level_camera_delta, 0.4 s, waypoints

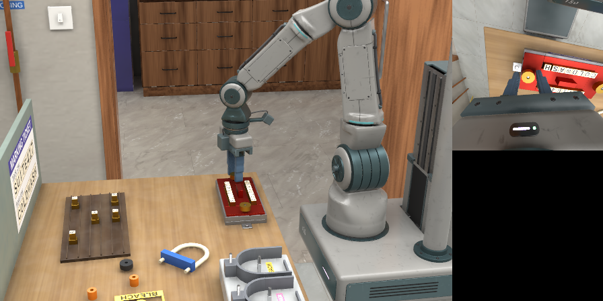R 24 691 1488, -1 100 0, 38 0 -92, 35. Base. Camera 737, 0 39 92, 100 0 0

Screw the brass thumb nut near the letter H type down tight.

R500500500500463499500 B500500500
